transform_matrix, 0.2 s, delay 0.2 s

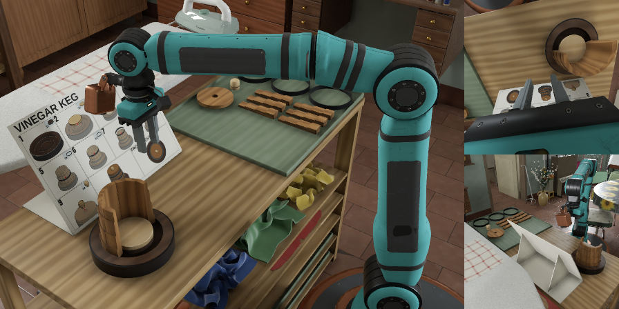R 600 296 220, -7 0 -100, -12 99 1, 35. Camera -172 965 938, 49 -63 -60, -79 -62 0
matrix: -0.990 -0.124 -0.072 0.600 -0.124 0.992 -0.002 0.296 0.072 0.007 -0.997 0.220; gripper: 0.035

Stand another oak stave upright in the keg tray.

matrix: -0.986 -0.108 -0.123 0.635 -0.107 0.994 -0.014 0.162 0.124 -0.001 -0.992 0.224
